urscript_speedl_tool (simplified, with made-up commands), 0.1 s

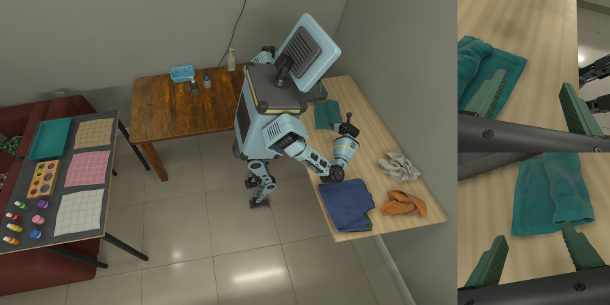R 663 1245 1034, -1 61 79, 100 -2 3, 65. L 561 1190 1283, 12 61 -78, -99 0 -15, 65. Base. Camera 2207, -3 83 55, 100 4 0

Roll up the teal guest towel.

right: speedl(in_tool([-0.016, -0.024, 0.104, -0.03, 0.07, 0.08]), a=5)
right: rq_move(105)
left: speedl(in_tool([-0.038, 0.015, -0.001, 0.00, 0.00, 0.00]), a=5)
left: rq_move(105)
set_base([0.000, 0.000, 0.00])
